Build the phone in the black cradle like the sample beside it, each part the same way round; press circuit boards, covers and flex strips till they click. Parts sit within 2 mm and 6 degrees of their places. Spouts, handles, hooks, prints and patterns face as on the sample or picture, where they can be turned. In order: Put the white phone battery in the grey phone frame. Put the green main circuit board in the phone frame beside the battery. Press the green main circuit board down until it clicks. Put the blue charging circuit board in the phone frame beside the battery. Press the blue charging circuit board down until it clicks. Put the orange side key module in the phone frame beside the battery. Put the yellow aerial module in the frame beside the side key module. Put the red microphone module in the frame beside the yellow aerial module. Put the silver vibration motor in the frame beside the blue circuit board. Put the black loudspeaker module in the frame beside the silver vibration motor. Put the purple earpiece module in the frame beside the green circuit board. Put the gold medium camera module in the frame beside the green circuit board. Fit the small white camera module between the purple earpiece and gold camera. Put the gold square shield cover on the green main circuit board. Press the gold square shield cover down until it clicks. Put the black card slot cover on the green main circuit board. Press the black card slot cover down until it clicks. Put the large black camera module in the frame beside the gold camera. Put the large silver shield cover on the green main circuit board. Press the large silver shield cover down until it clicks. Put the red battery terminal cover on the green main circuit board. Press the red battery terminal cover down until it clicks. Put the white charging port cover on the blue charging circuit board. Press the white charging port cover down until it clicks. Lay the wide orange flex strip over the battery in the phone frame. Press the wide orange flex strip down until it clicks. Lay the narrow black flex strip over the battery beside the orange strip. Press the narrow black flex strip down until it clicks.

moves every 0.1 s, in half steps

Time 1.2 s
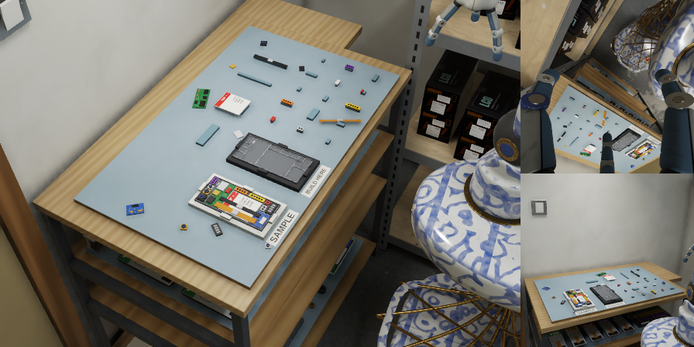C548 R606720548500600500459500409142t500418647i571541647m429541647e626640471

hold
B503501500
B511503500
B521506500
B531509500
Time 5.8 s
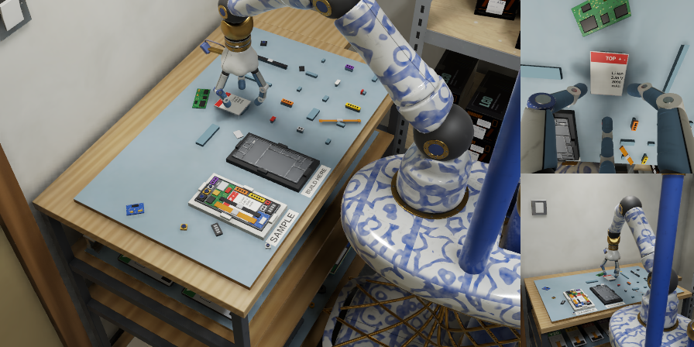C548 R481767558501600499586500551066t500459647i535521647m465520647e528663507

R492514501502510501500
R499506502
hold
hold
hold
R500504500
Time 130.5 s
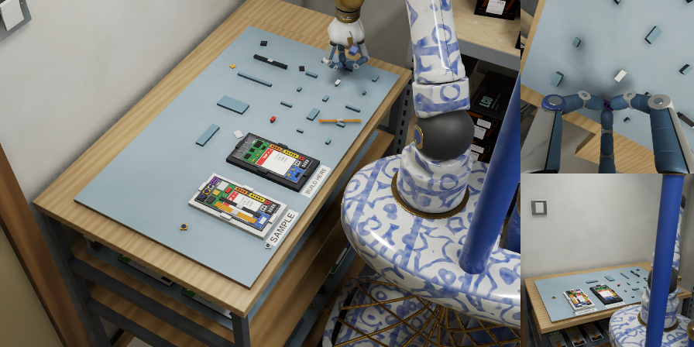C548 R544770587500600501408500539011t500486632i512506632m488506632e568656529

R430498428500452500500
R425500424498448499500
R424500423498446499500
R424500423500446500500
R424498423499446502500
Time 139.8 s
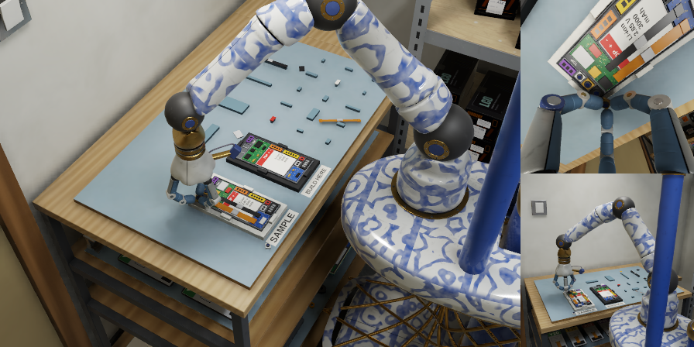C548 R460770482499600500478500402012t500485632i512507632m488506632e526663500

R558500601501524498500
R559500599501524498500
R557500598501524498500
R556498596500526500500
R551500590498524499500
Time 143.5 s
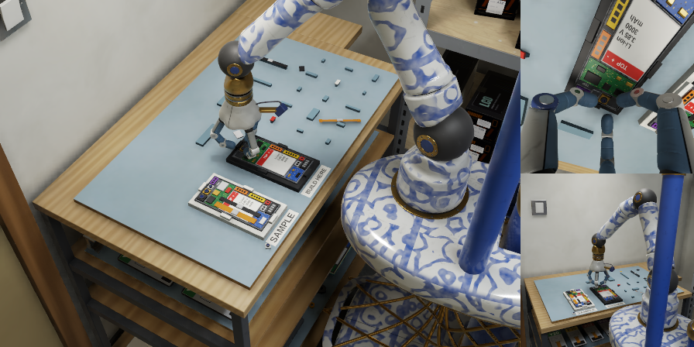C548 R482770518500600500447500415030t500477632i520511633m480511633e543655511

R511492452501502498500
R514496429501504498500
R517500409498506499500
R519500400497506500500
R520500398500506500500
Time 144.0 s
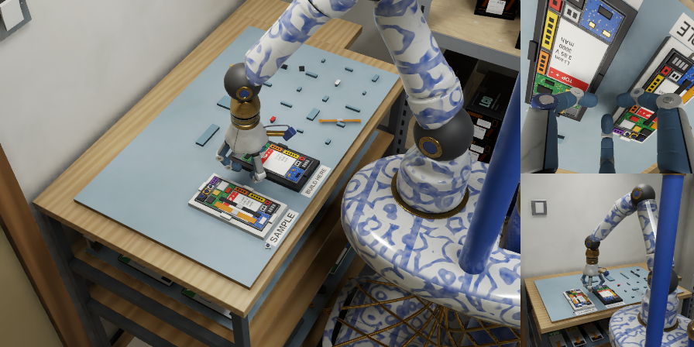C548 R486770497500600500444500417030t500477632i520511633m480511633e545651502

R520500395500506500500
R520500395498506499500
R522500397498506499500
R520500398500506500500
R519502400500506500500
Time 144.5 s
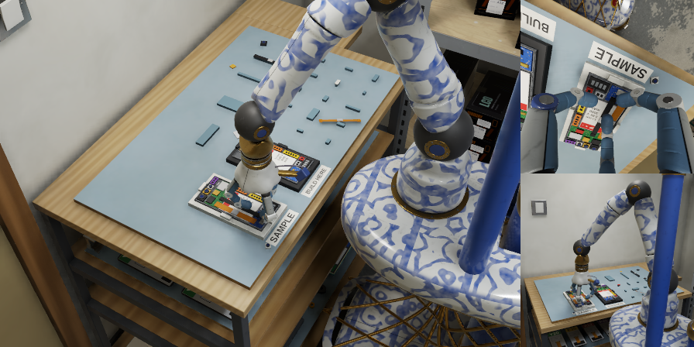C548 R491770470500600501439501421030t500477632i520511633m480511633e545648490

R518502401498504499500
R517508416497504500500
R513516436
R509520461498502499500
R502518481
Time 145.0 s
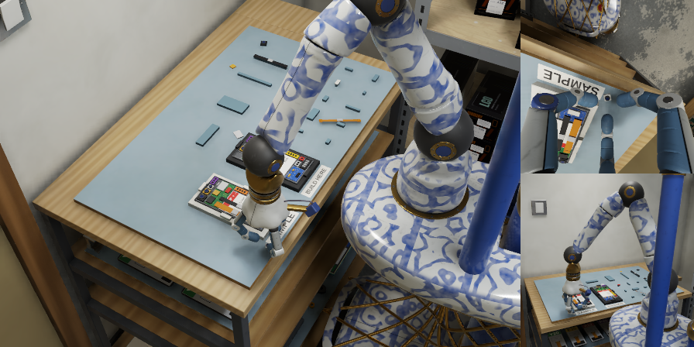C548 R495773453500600500437500422030t500477632i520511633m480511633e541649482

R501512496
hold
hold
hold
R500492500
R500484500
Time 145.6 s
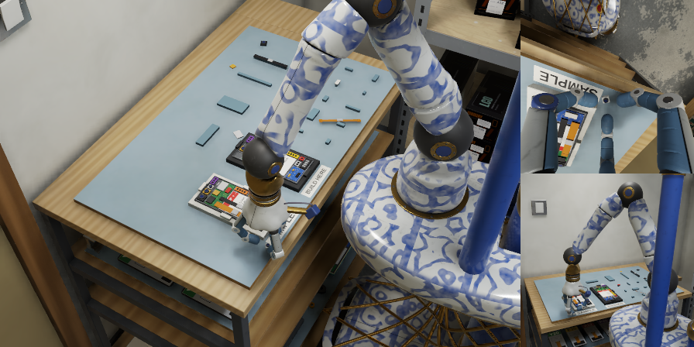C548 R495773453500600500437500422030t500477632i520511633m480511633e540650482

R500478500500504500500
R500478500500512500500
R499484502500532500500
R500492503500554500500
R500498503500572500500
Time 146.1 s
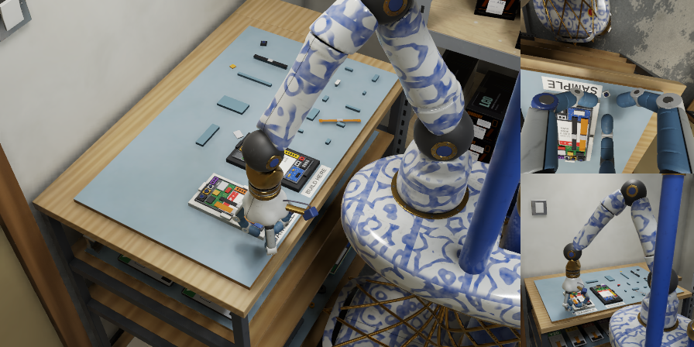C548 R495770453500600500417500443030t500477632i520511633m480511633e544648481

R502500501500586500500
R500500500500592500500
R500500500500594500500
R500500503500594500500
R500500503500594500500
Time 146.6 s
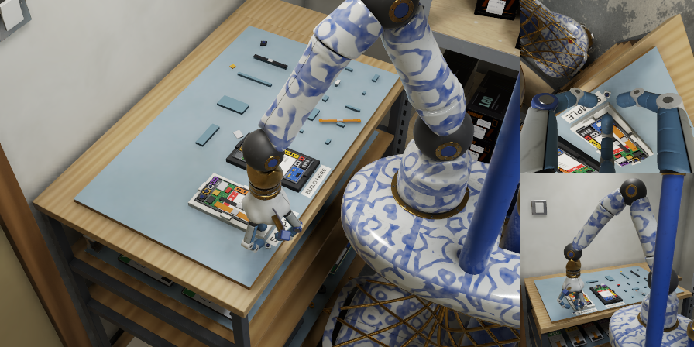C548 R495770454500600500403500523030t500477632i520511633m480511633e546647476

R500498503500592500500
R500498500502594501500
R502500501502594501500
R502500501500594500500
R500502503500592500500
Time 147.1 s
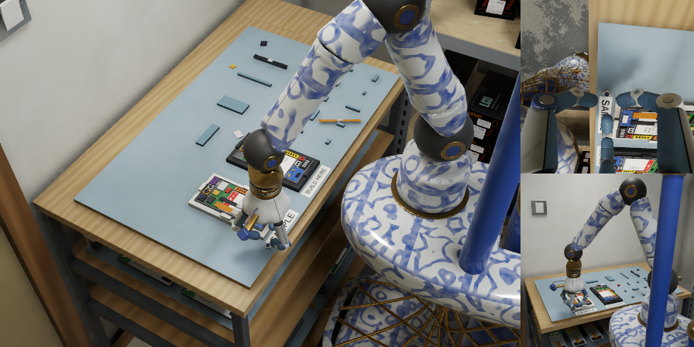C548 R495770454500600500452500588030t500477632i520511633m480511633e547647472

R499504502500586500500
R500512500500570500500
R502518501500548500500
R502518501500526500500
R500514500
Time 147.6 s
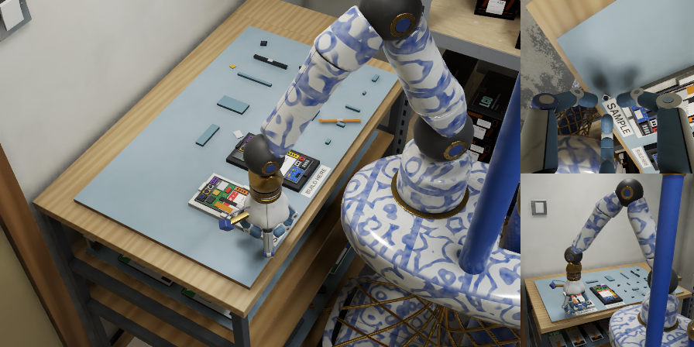C548 R495773454500600500497500600030t500477632i520511633m480511633e546648469

R500508500
hold
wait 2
R500502500t500506500i495497500m505497500
R500506500t500512500i490495500m510494500
R500512500502500501500t500501500i499499499m501499499
